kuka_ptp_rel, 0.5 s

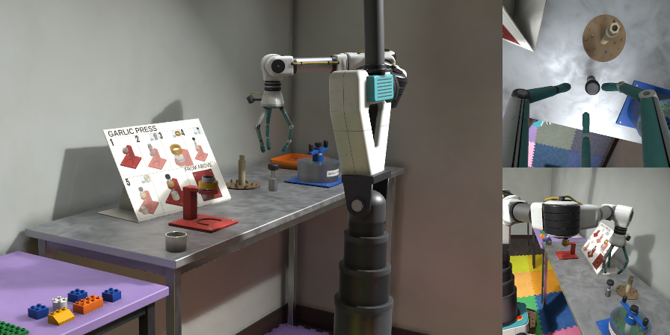R joints 116 70 -110 111 98 -88 146, 530 -403 157, 0 1 -100, -27 -96 -1, 68, tips 0 -40 200, 35 20 199, -35 20 199. Torso joints 318. Base. Camera -744 1829 551, 51 -84 -18, -85 -52 1

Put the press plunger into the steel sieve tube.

PTP_REL {A1 -1.74, A2 0.52, A3 -0.22, A4 -0.73, A5 -1.22, A6 1.51, A7 -0.96}
GRIP(68.6)
